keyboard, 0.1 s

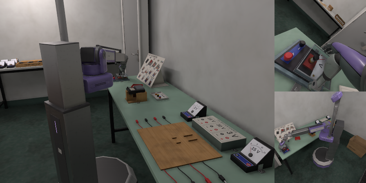R -191 553 2317, 0 100 0, -28 0 96, 93, tips 15 -21 116, 21 114 112, 4 114 118, -13 114 114, -28 107 94. Base. Camera 606, -1 31 95, 100 4 0

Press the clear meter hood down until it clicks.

> index 0 -1 1 little 0 2 -1
